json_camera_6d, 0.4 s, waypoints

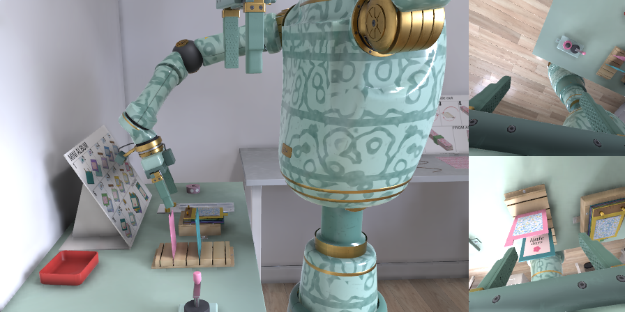R -162 101 1147, 35 91 24, -4 -25 97, 97. L 10 -130 625, 1 97 25, -24 -24 94, 110. Base. Camera 1321, -1 -97 -25
{"right": {"position": [-0.162, 0.101, 1.147], "rotation": [-0.938, 0.345, 0.046, -0.043, -0.245, 0.968], "gripper": 0.097}, "left": {"position": [0.010, -0.130, 0.625], "rotation": [-0.971, 0.071, -0.230, -0.240, -0.239, 0.941], "gripper": 0.110}, "base": [0.000, 0.000, 0.000]}

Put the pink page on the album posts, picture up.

{"right": {"position": [-0.164, 0.112, 1.113], "rotation": [-0.919, 0.391, 0.058, -0.043, -0.246, 0.968], "gripper": 0.097}, "left": {"position": [0.010, -0.131, 0.625], "rotation": [-0.971, 0.068, -0.231, -0.240, -0.239, 0.941], "gripper": 0.110}, "base": [0.000, 0.001, 0.000]}
